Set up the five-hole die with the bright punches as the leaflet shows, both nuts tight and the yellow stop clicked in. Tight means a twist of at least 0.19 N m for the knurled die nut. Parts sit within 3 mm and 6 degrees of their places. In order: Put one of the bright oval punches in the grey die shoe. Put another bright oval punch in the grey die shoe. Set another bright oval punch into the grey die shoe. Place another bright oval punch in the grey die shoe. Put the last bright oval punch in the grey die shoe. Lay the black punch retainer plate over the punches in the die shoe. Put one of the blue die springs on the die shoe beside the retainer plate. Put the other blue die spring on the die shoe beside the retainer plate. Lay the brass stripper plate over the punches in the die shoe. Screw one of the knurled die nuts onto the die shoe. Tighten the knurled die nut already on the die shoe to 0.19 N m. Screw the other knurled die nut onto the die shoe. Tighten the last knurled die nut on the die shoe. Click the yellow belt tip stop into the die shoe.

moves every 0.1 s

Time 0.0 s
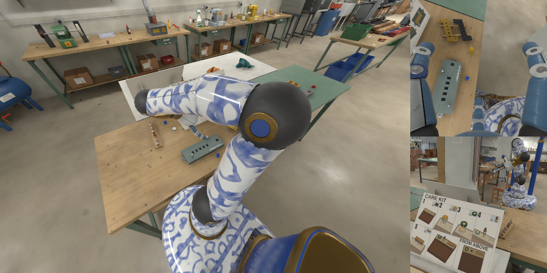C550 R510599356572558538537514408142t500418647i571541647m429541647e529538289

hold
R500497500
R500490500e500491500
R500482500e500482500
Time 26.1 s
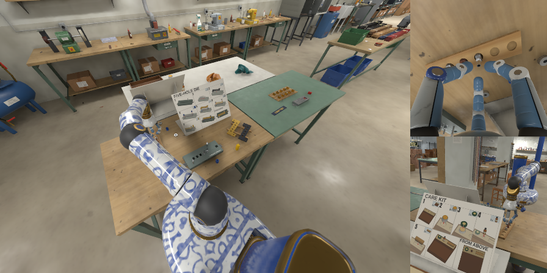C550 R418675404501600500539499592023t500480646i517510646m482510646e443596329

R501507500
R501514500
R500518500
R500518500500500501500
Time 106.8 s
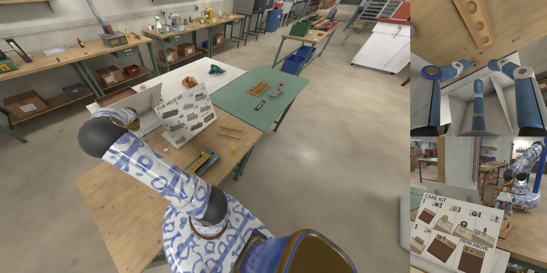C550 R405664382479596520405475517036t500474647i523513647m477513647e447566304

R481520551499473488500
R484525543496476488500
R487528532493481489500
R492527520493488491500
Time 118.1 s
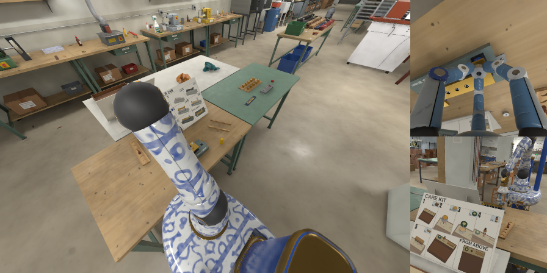C550 R471676349500600500403500524018t500484646i516507646m486509646e474546303

R499500501500554500500
R500499501500554500500i480494489m518487488
R500499501500554500500e482508490
R500500501500555500500
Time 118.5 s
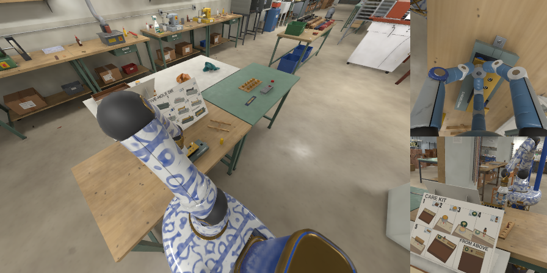C550 R471676349500600500448500586018t500483646i516507646m485508646e467549300

R500500501500555500500
R500499501500554500500
R500499501501554500500e479512490
R501500501501555500500
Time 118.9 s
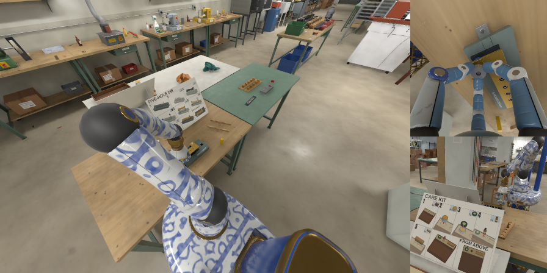C550 R471676349500600500524500597018t500483646i515507646m485508646e459553296

R501500501500555500500
R501499501500554500500e480516490
R501499501500554500500
R501500500501555500500i480495490
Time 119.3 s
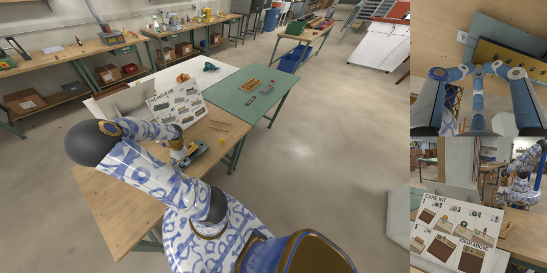C550 R471676349500600500586500552018t500483646i515508645m485508646e450559293

R501500500501555500500e482517491
R501499500500554500500
R501499500500554500500
R501500500500555500500e484519493
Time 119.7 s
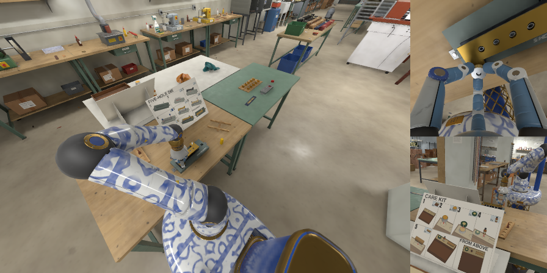C550 R471676349500600500597500476018t500483646i514508646m484508646e444566289

R501500500500555500500
R500499500500554500500
R500499500500554500500i482493490e487518494
R500500500500555500500
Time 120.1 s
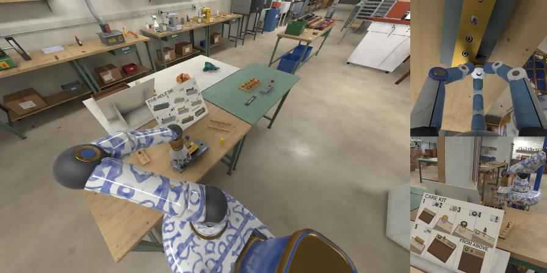C550 R471676349500600500552500415018t500484646i514509646m484508646e438573287

R500500500500551500500
R500499500500533500500
R500499500500513500500
hold
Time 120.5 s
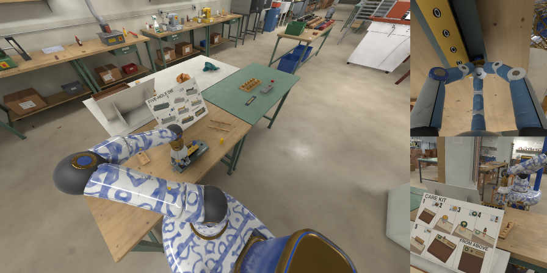C550 R471676349500600500505500400018t500484646i514509646m484508646e435577286

hold
Rt500507497i490496495m510494495
Rt500501500i499500500m501500500
R499500500500499500500t500499500i501500500m499500500
R499500500500495500500t500498500i501501500m499500500
R500500499500477500500t500498499i501501499m498500499e503496500
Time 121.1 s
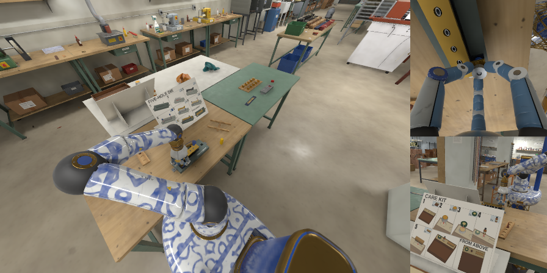C550 R471676349500600500508500400022t500482646i517510647m483509646e435577286

R500500499500457500500t500498500i501501500m498501500
R500500500500445500500t500498500i502501500m498502500
R500499501500443500500m499501500e511483505
R501499500500442500500
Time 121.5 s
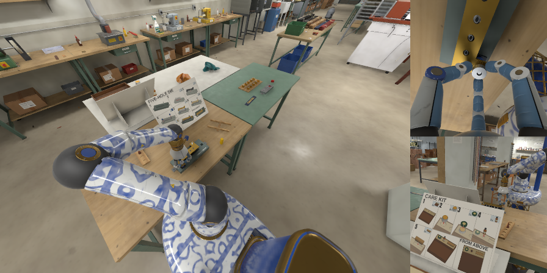C550 R471676349500600500571500429026t500479646i518511646m481510646e439571288

R500500499500442500500t500498500
R500500500500442500500i501500500m499501500e515482506
R500500500500442500500t500498500
R500500500500442500500m499501501
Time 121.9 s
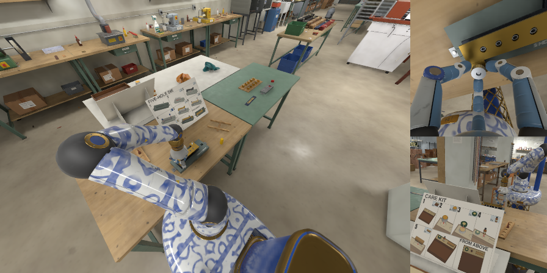C550 R471676349500600500600500505029t500478646i519511646m480511646e446564290

R501499500500442500500e517483507
R501499500500443500500i501501500
R500500500500442500500
R500500500500442500500
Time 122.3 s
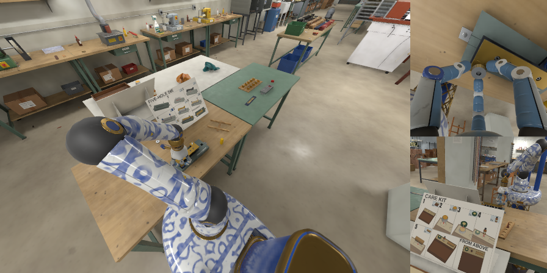C550 R471676349500600500564500577030t500477646i520512646m480511647e454556294

R500499500500442500500
R500499500500443500500e519488508
R500500500500443500500
R500500500500442500500
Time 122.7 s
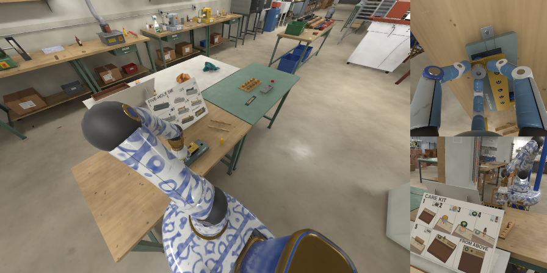C550 R471676349500600500486500599030t500477646i520512646m480511647e462551298

R500499500500442500500
R500499500500443500500
R499500500500442500500e515494508
R499500500500442500500
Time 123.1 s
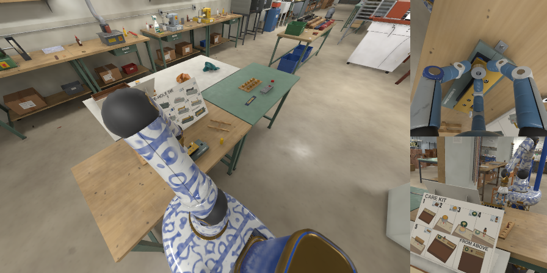C550 R471676349500600500423500564030t500477646i520512646m480511647e471547302

R500500500500443499500
R501500500500443500500
R500500500500442500500
R500500500500442500500e512497507
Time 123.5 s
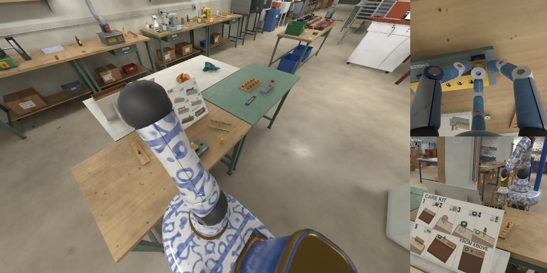C550 R471676349500600500403500476030t500477646i520512646m480511647e477545305

R500499499500443500500
R500499499500443500500
R500500500500442500500
R500500500500442500500
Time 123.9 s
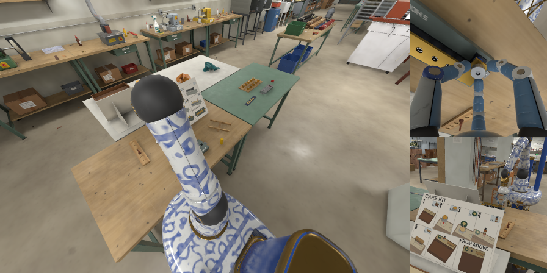C550 R471676349500600500452500412030t500477646i520512646m480511647e482544308

R500500500500446500500
R500500500500465500500
hold
hold
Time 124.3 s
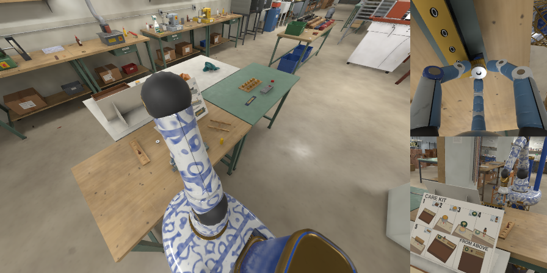C550 R471676349500600500502500400030t500477646i520512646m480511647e486544310

hold
hold
hold
R500499500t500504500i496497500m505498500
Re505499502
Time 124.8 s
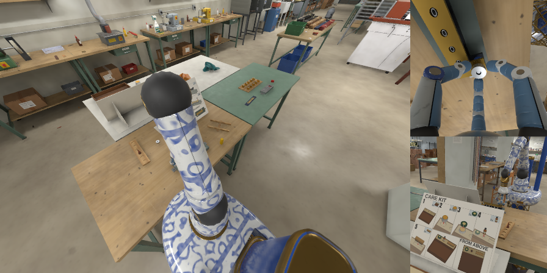C550 R471676349500600500502500400027t500479646i519511647m482510647e486544310

R501499500t500504500m505497500
R501499500500501500500i496498500m505497500
Rt500499500i499500500m505497500
R500499500500504500500t500505498i494496497m507496496
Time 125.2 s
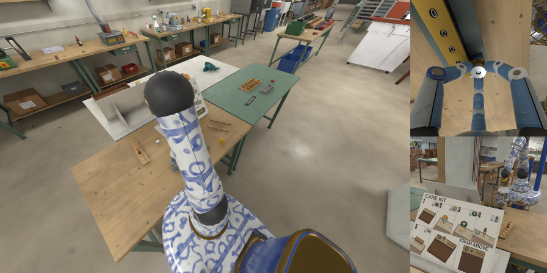C550 R471676349500600500500500400022t500480647i517509647m485508648e487543310

R500499500500522500500t500511495i487493493m513493492
R500500500500541500500t500512495i485492492m514492491
R500500500500552500500t500511495i485493492m514491491
R501499500500555500500t500512495i483492491m515489490
